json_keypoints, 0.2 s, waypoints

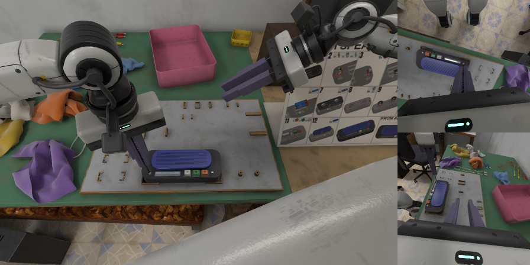R 454 -221 186, 31 71 -63, 93 -38 3, 26. L 376 20 123, 0 0 -100, -8 100 0, 2. Base. Head -21 54. Camera 138 -26 513, 55 -21 -81, -35 -94 0
{"right": {"points": [416.6, -306.7, 261.5, 432.9, -212.7, 185.2, 475.5, -230.0, 186.8]}, "left": {"points": [375.8, 19.8, 243.0, 375.4, 31.1, 123.1, 377.1, 9.0, 123.0]}, "base": [0.0, 0.0, 0.000], "head": [-0.360, 0.944]}

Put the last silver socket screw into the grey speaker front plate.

{"right": {"points": [416.6, -306.8, 261.5, 432.9, -212.7, 185.2, 475.5, -230.1, 186.8]}, "left": {"points": [375.0, 19.9, 243.0, 370.1, 28.9, 123.1, 380.6, 11.8, 123.0]}, "head": [-0.361, 0.944]}
